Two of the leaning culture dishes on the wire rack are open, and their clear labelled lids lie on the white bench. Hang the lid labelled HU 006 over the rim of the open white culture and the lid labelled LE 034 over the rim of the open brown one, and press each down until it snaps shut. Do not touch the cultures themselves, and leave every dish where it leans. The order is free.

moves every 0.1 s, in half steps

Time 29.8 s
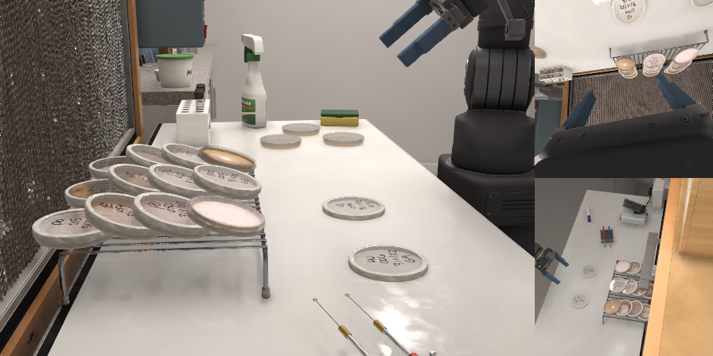C516 R544516470426567507504514401110

hold
R500504500497504499500
R499508498489510497500
R496516498478520495500
R496522498466534490500
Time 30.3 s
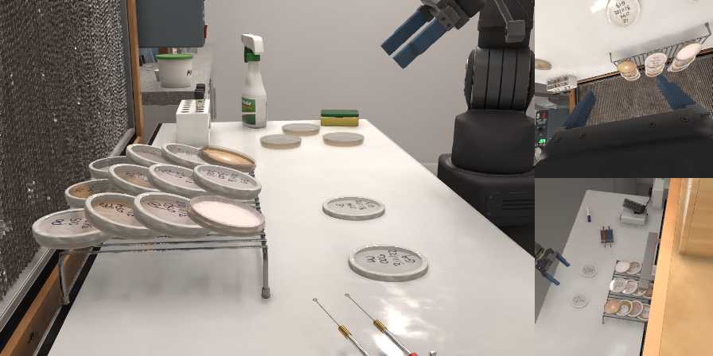C516 R544519470429570507493503400110

R495526496458546488500
R495526496452554487500
R495524496452556487500
R495520496452558487500
R494518494452560487500
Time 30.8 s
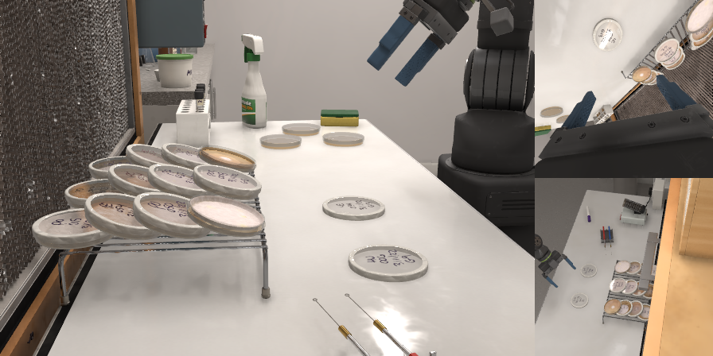C516 R542525469442581507446468422110

R495518496455562488500
R493518497456564489500
R492518495459562490500
R492520495460564489500
R493522497460566489500
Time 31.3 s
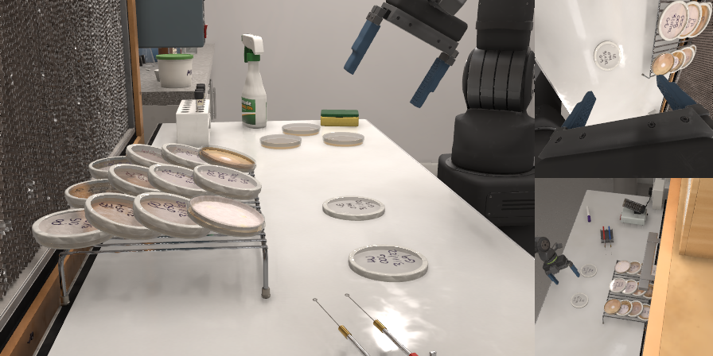C516 R541530468454589504412456481110

R492526498460566489500
R492530498463566490500
R491536496465568489500
R491542496466566490500
R487550498468568489500
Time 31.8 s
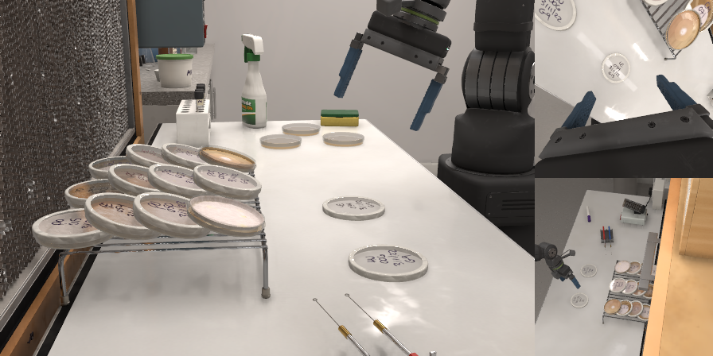C516 R538539467464593499418469547110

R487558498468570489500
R486564499468568489500
R486570499470568490500
R488566500474560492500
R490560499479550492500
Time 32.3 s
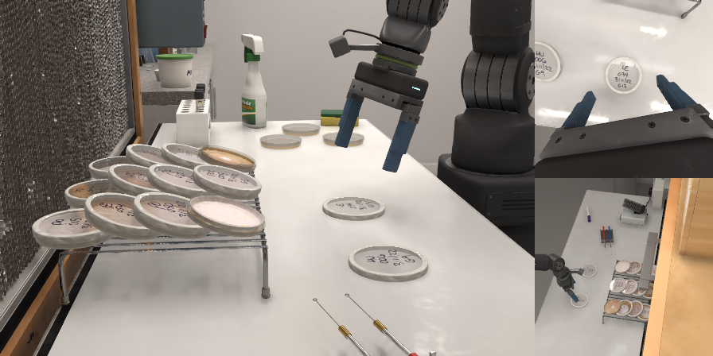C516 R535554467471595494454491588110

R494546501485534495500
R493532500491522496500
R498516501494512499500
hold
hold
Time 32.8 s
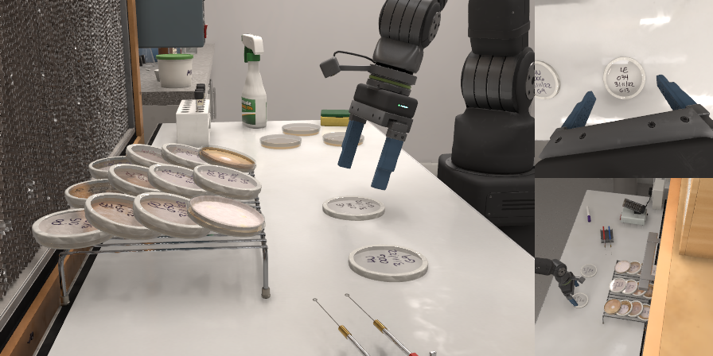C516 R534562467472596492472500596110

R499500498
hold
R500500500
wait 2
R500502500
R496516498
R493530497
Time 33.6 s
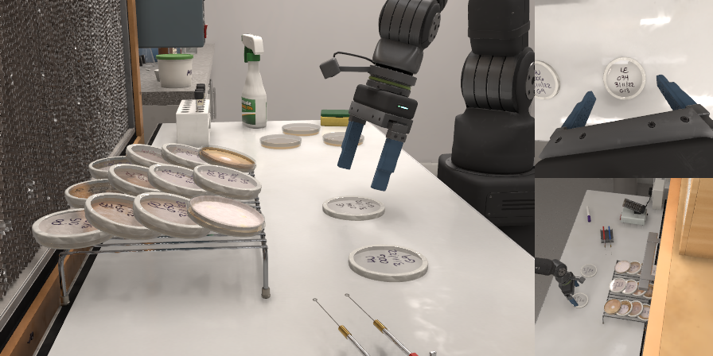C516 R534563467472596492471500596110

R488544496
R486548497
R488542496
R494526499
R497512499
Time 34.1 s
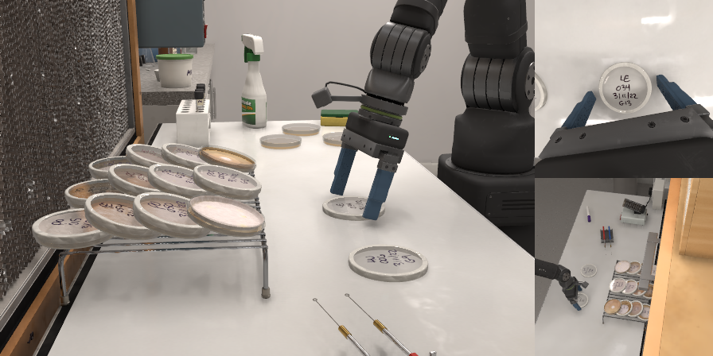C516 R531573466472596492471500596110

hold
hold
R500498500500500500468
hold
R500500500
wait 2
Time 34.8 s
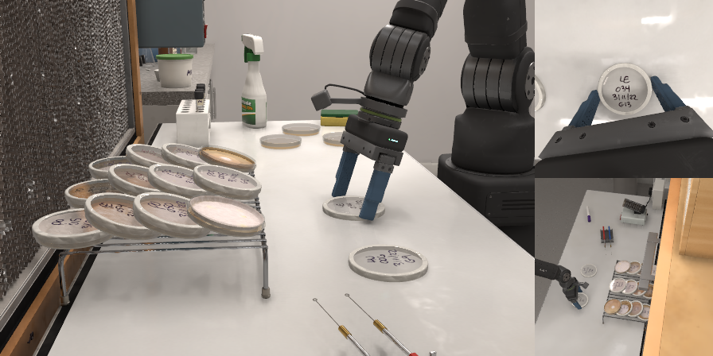C516 R531573466472596492471500596092

hold
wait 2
R494486501
R488468503499500503500
R473440505
R459420506499500506500
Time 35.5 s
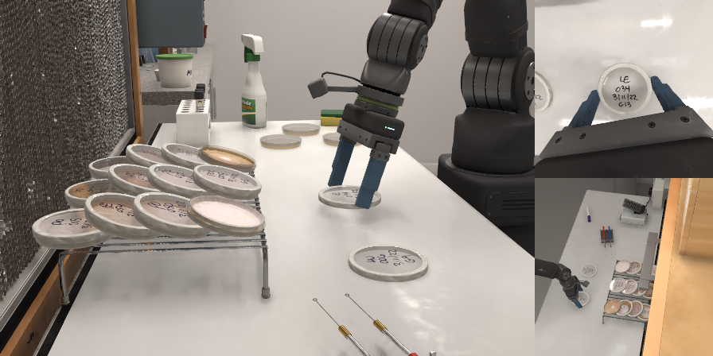C516 R528567466471595492471500596092

R444408511500500507500
R429412515500500512500
R415426519500500512500
R402440520500500512500
R394458523500502512500
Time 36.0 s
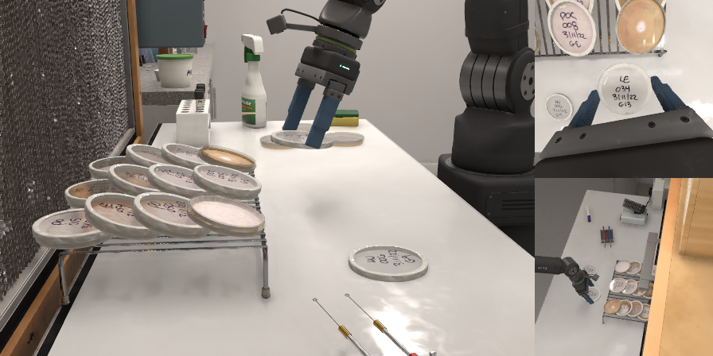C516 R512548469464593491471499596092

R394472523500502512500
R405482521500500512500
R419486517499500510500
R445490513500500507500
R466494506500500504500
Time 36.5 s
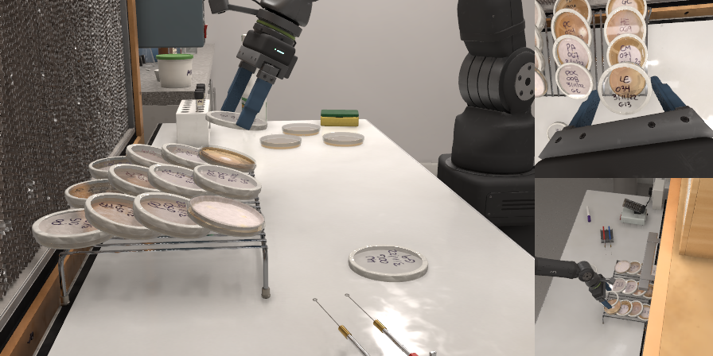C516 R486541475456589490472496596092

R485498502
hold
R500500500
hold
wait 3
R502508499499500506500
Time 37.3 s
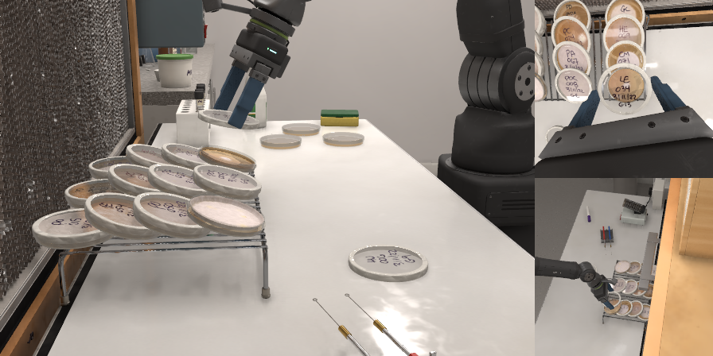C516 R484541475455589491472496596092

R503518501498500513500
R504532502499500522500
R507542500500500526500
R509542499499500524500
R508530498497500518500
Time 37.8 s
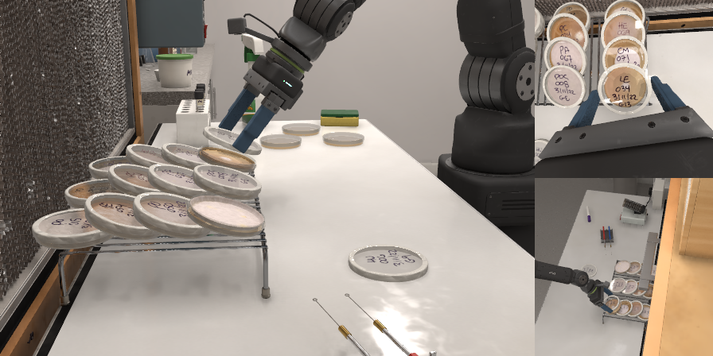C516 R486550475439579489473492596092

R502522499497500511500
R497518499
R494510501500500500500
R493502500501500497500
R491502501502500492500
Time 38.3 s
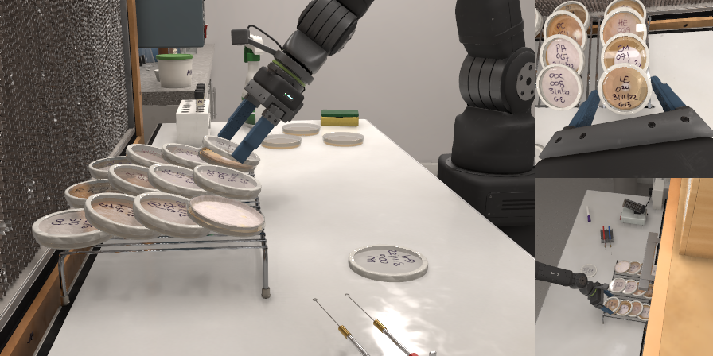C516 R485553475438578489473492596092

R491504501501500486500
R491506501501500483500
R496508498501500483500
R499508498502500487500
R500506500
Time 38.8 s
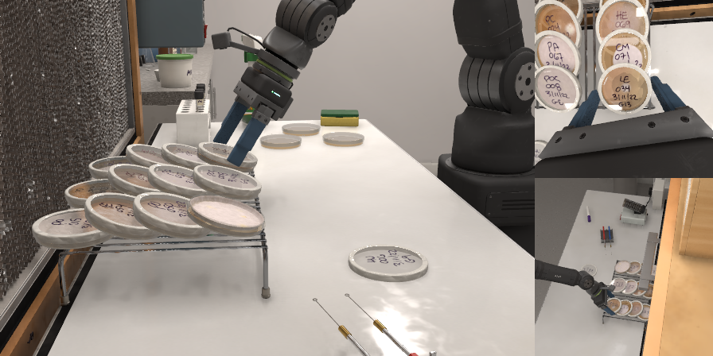C516 R483554475448585490472494596092

hold
hold
hold
R499506498
R497510499
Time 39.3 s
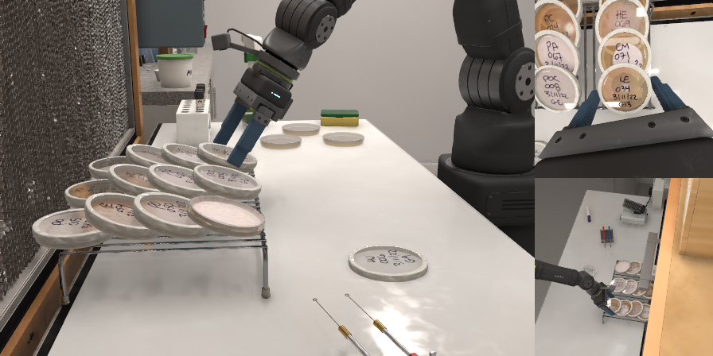C516 R483555475448585490472494596092

R497512499
R496516500
R494518499
R496518500
R496520500
R496518500
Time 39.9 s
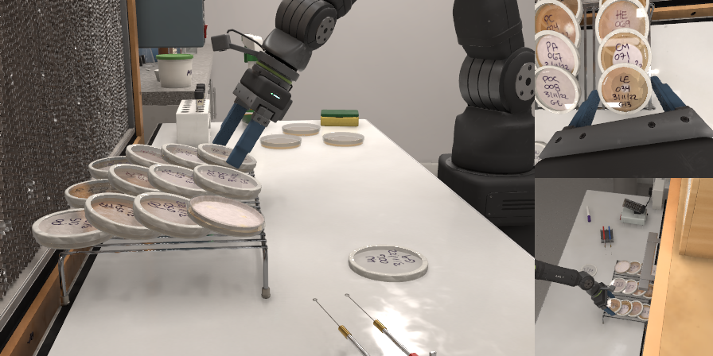C516 R483555475448585490472494596092

R497512499
R500504500
R503498501
R504494500
R503492501
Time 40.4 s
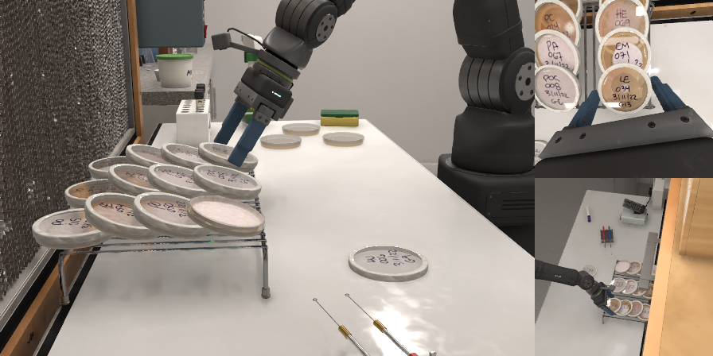C516 R484554475448585490472494596092

hold
R500498500
hold
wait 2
R498504501
R497508499500500500518
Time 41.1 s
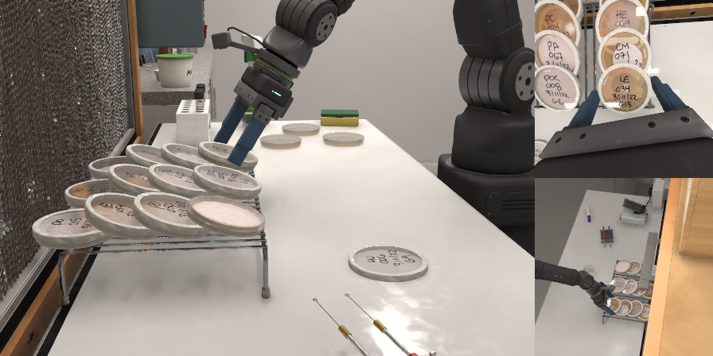C516 R484554475448585490472494596092

hold
hold
hold
hold
hold
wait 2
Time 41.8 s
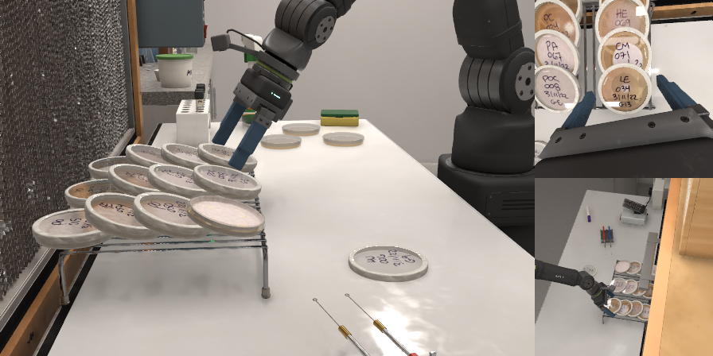C516 R483555475448585490472494596110

R506486501
R516470500
R538456481499500498500
R557454458500498496500
R569466432500498493500
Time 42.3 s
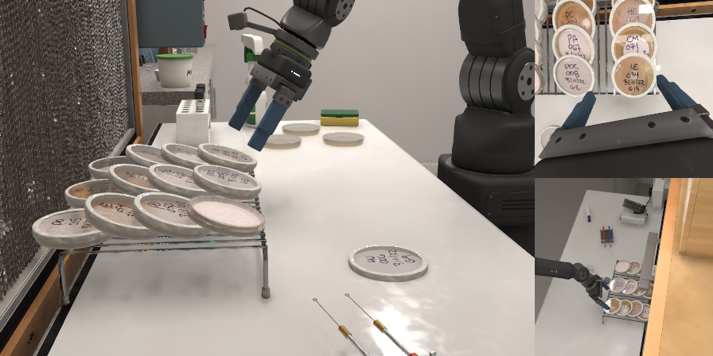C516 R492546469450586490471495596110

R574486417501498490500
R576504409502496487500
R577512408502496487500
R573520408500498488500
R575526407500498488500
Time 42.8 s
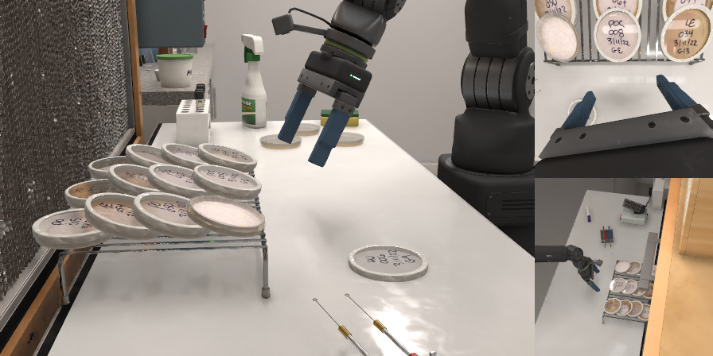C516 R512548446459590490469497595110

R572536411500496488500
R572542414500496488500
R571546417500496488500
R567546419499498491500
R559542428499498491500
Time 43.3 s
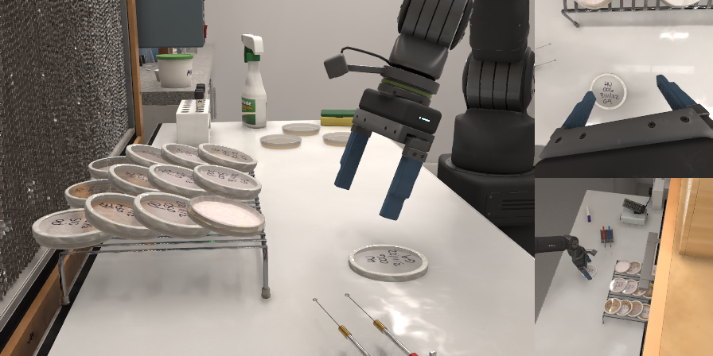C516 R531559424467594490467499594110

R551536438500498493500
R533524459500498496500
R522516475500498496500
R508504490
R504502495
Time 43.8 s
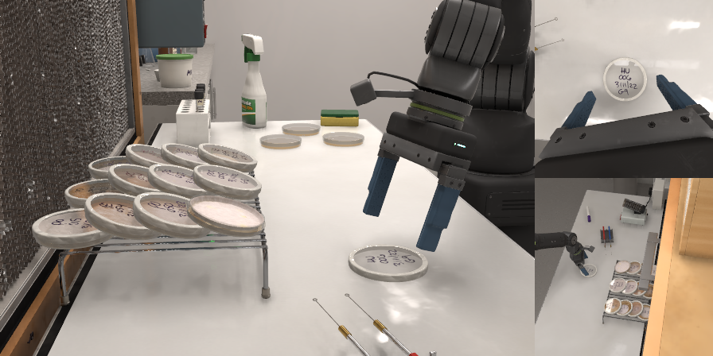C516 R537564417471595490466500594110

hold
hold
R500500500
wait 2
R494512499
R491526496
R486538497
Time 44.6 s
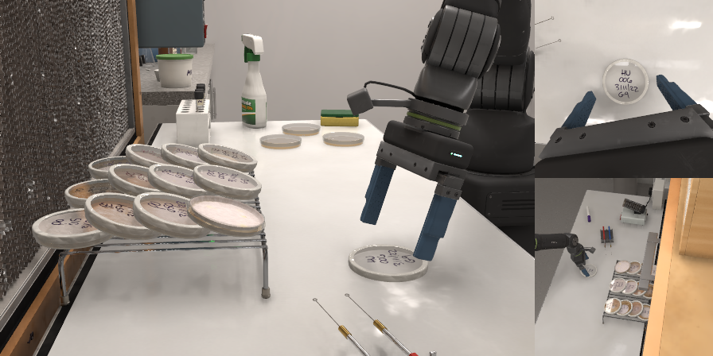C516 R536566416471595489465500594110

R486540497
R489534497
R493522497
R497510499
hold
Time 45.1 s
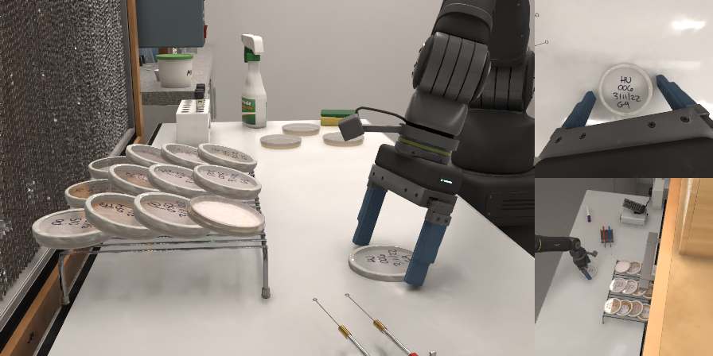C516 R534573415471595489466500594110

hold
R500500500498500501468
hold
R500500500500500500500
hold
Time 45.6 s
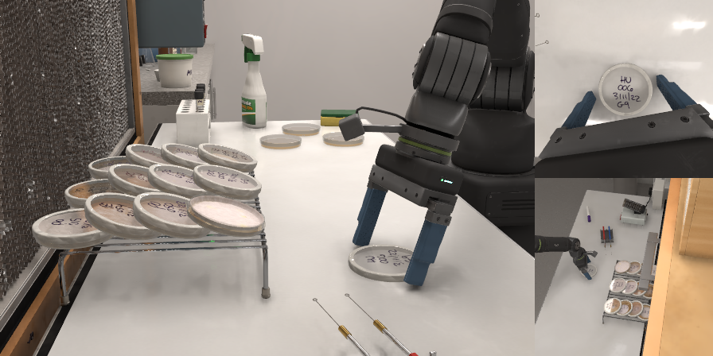C516 R534573415470595489465500594110

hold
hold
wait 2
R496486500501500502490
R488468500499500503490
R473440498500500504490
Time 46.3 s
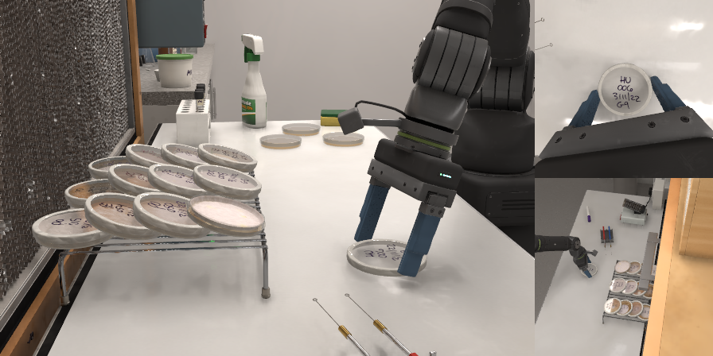C516 R534572416470595489465500594092

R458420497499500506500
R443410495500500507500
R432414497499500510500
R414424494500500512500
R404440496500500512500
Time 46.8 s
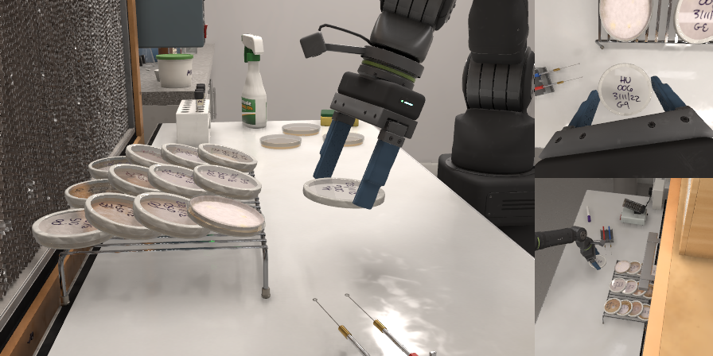C516 R518549414463592488465498594092

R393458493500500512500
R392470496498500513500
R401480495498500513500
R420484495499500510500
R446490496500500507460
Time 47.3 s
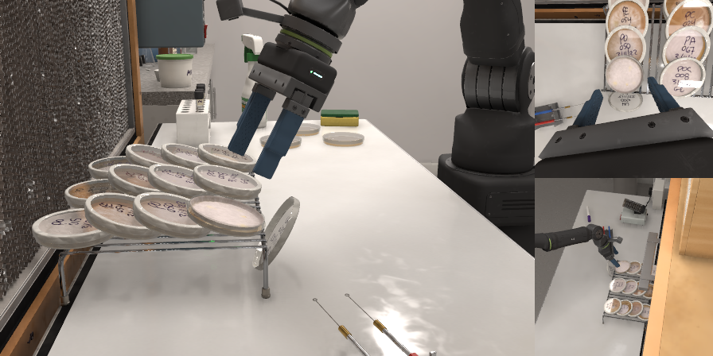C516 R492542413455588488466495594082

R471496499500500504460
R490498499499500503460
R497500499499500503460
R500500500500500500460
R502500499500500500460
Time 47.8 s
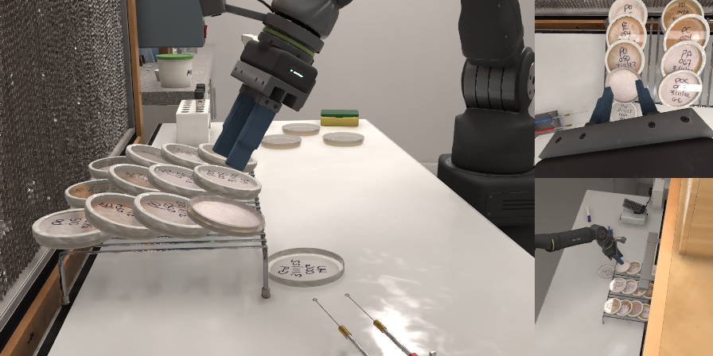C516 R488541412453587488466495594041

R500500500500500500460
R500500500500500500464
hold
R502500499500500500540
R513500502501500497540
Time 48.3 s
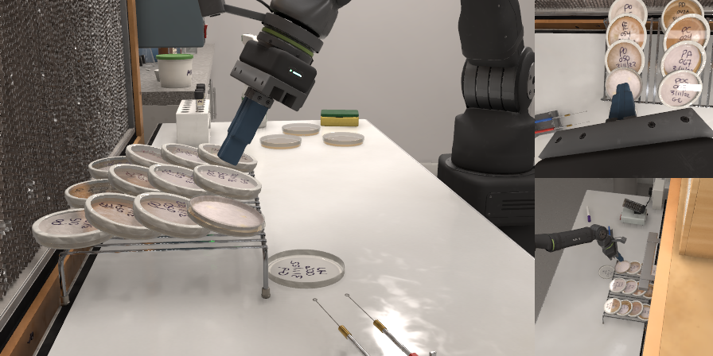C516 R488541412453587488466495594000

R530502503500500493540
R554512504500502488540
R576528505500502484540
R579554506501502483540
R569576505501502486540
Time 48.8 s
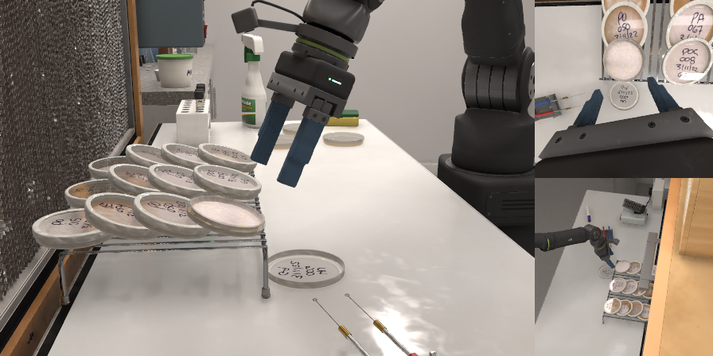C516 R503547414462592489467498594090

R556580503502502487500
R543564504501500490500
R527546502500500493500
R515528502
R507514500
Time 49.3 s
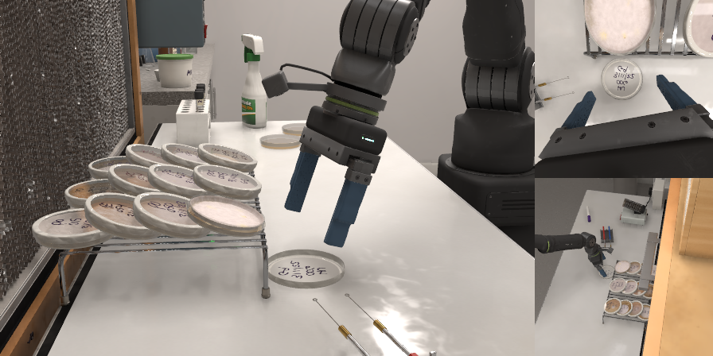C516 R512562415469594490467500594110

R504506500
hold
R500500500
hold
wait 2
R497502499498500504500
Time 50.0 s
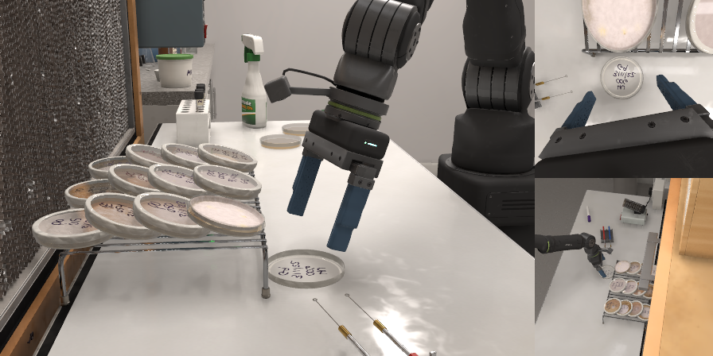C516 R513563414469594489467500594110

R496504498496500509500
R495510496494500520500
R495512496492500529500
R494514494489500532500
R496514493489500532500
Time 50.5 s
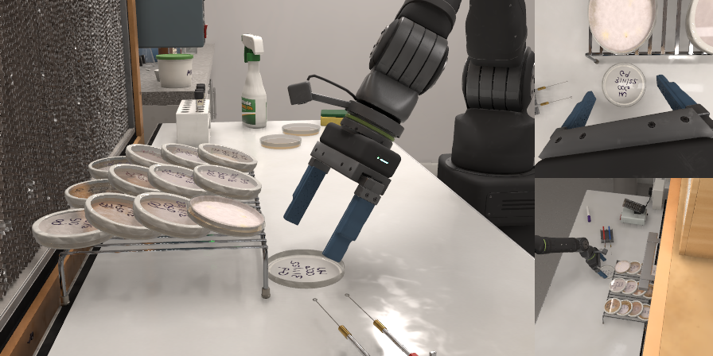C516 R511565413450585483468500595110

R496514493489500532500
R496512493489498528500
R491520494492498521500
R489526493494500513500
R489526493
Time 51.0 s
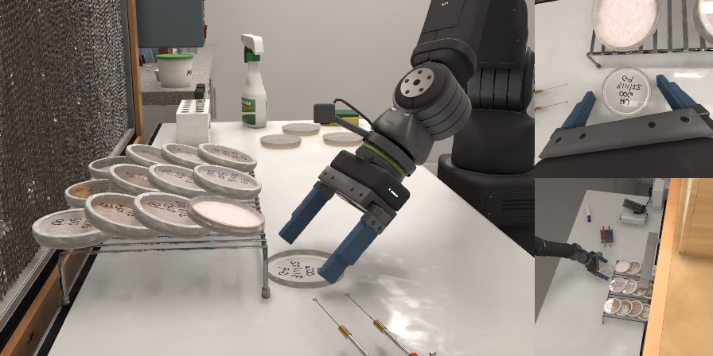C516 R510571412435573477467501594110

R492516498499500503500
R496508500
hold
R500500500
R500500500500500500460
R500500500500500500460
R500500500500500500460
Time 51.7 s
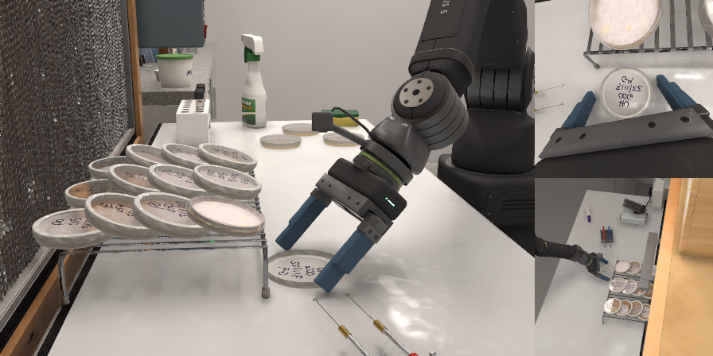C516 R509572412435572477467500594105

R500500500500500500460
R500500500500500500490
R500500500500500500490
R500500500500500500490
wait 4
R514496501
R529492501
R544486503
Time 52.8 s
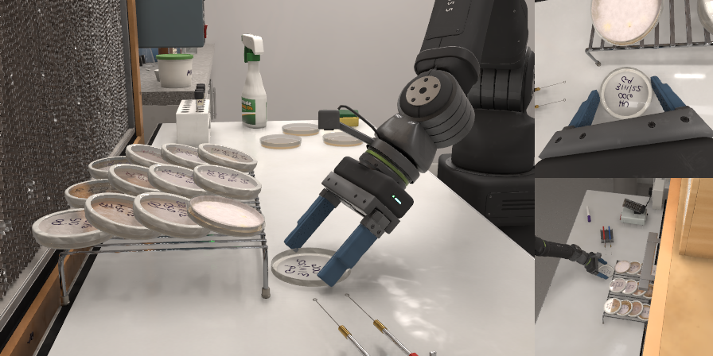C516 R512571412435572477467500594092

R550480505502500499500
R550454502511494495500
R543428502521488492500
R532414499526482489500
R524420501529480487500
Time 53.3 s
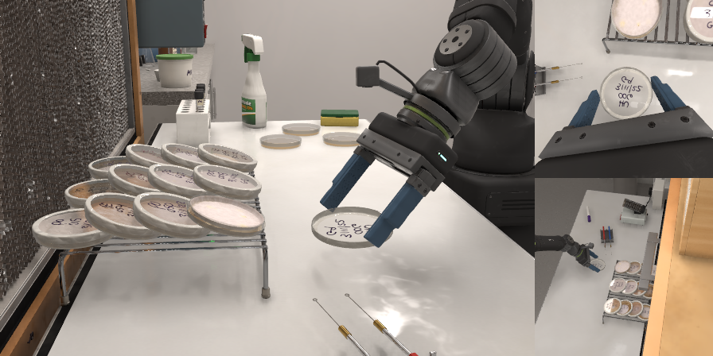C516 R523558412439577481459491591092

R519440500533480485500
R517460501533478485500
R513484502531480486500
R509496504531480486500
R508504502534480486500
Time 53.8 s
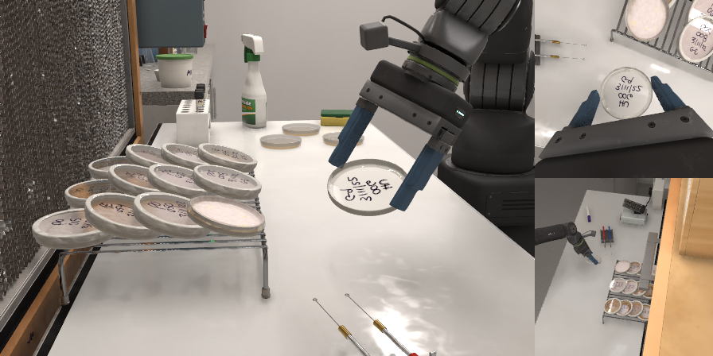C516 R527549413452588494441473576092

R507504503534480486500
R508506502531480486500
R507506503531480486500
R508506505532478487500
R508504505532480487500
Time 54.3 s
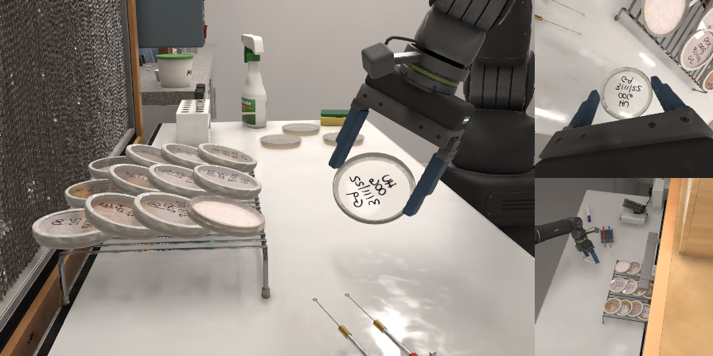C516 R529550414462592513425462554092

R507504503531480486500
R507504503531480486500
R507504503531480486500
R507502503532480487500
R505502504532478487500
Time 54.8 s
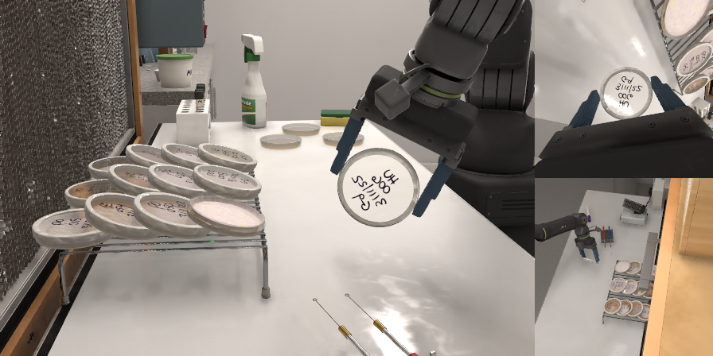C516 R531551415469590532412460527092

R506502506532480487500
R506502506531480486500
R507502503531480486500
R505502504532480487500
R504502502532480487500
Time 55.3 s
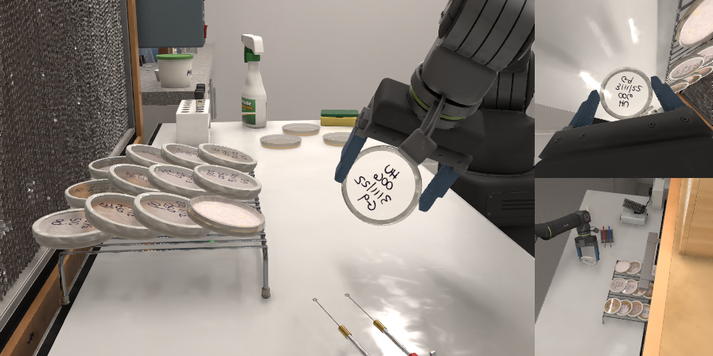C516 R532551416472581552406467500092

R504502502532480487500
R504504502532478487500
R505512504531480486500
R502522503531480486500
R502536503532480487500
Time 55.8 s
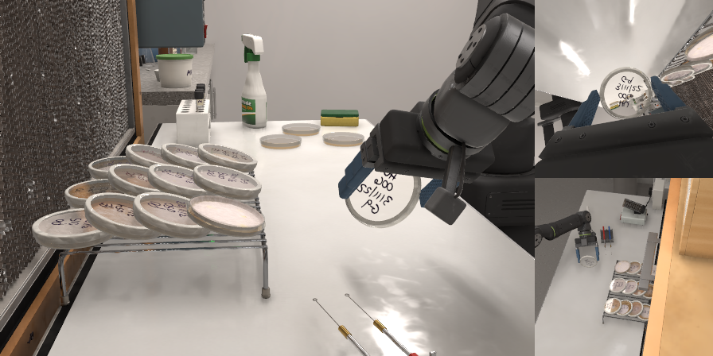C516 R533553417470569566405481477092

R503540501530480488500
R503542501528482488500
R501538502523484491500
R499526503515490493500
R500514500510494496500
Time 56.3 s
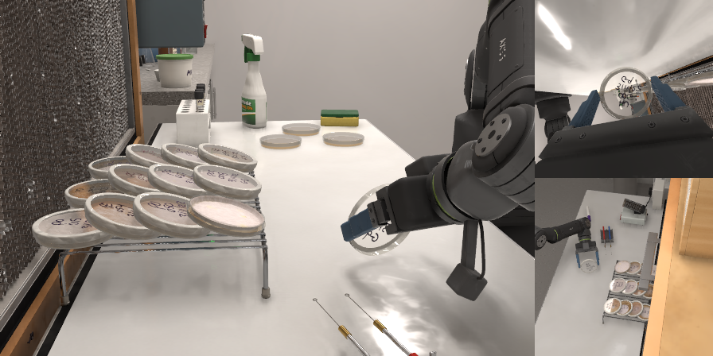C516 R534563417465554576409499459092

R500506500
hold
hold
hold
R499504498500500500508
R500508496
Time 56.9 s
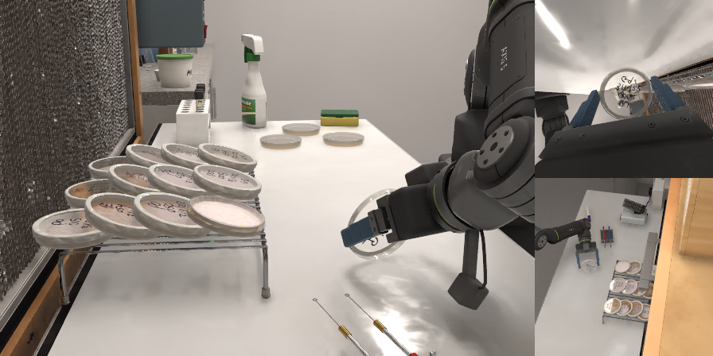C516 R534564417464553577409500458092

R502508492
R506504487499500498500
R508506483493500497500
R508508483487500494500
R508510483480500491500
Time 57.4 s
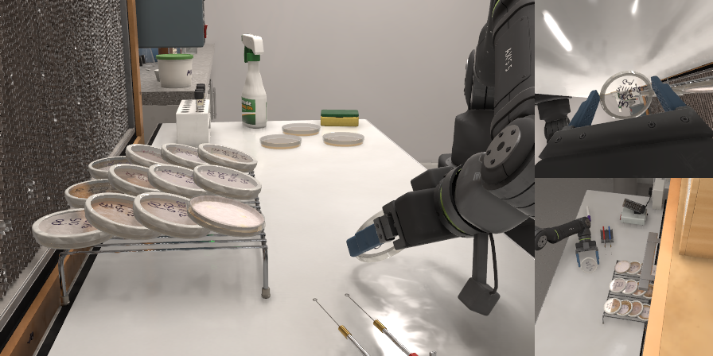C516 R535566414465557575409500458093

R508510483473500486500
R508512486467500485500
R508512486465500484500
R506512487465500484500
R504510488463500483500
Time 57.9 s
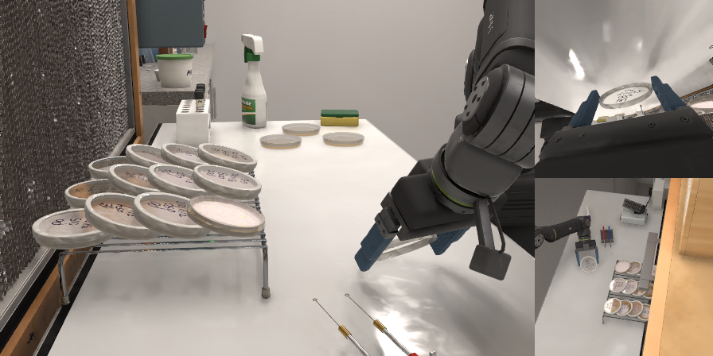C516 R537569409475581553410500457093

R504510488463500483500
R505512490463500483500
R503512493465500484500
R501510494465500484500
R501508494465500484500
